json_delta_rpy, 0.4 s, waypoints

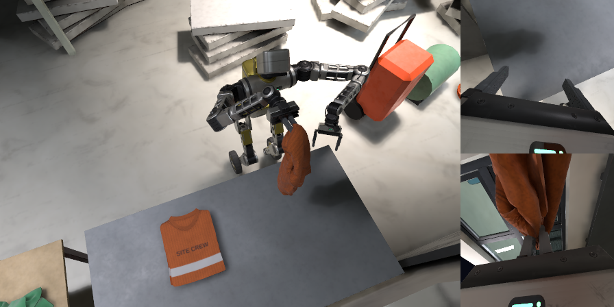R 558 -142 1496, 98 0 17, 0 100 0, 9. L 464 164 1006, 52 -33 -79, -54 -84 0, 110. Base. Camera 1018 -526 2430, -44 13 -89, 35 94 -4

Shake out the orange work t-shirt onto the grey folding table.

{"right": {"position": {"x": -2.1, "y": 0.7, "z": 46.8}, "rotation": {"roll": -0.1, "pitch": -0.3, "yaw": 0.1}, "grip": 0.04}, "left": {"position": {"x": -0.5, "y": -0.1, "z": 0.3}}}
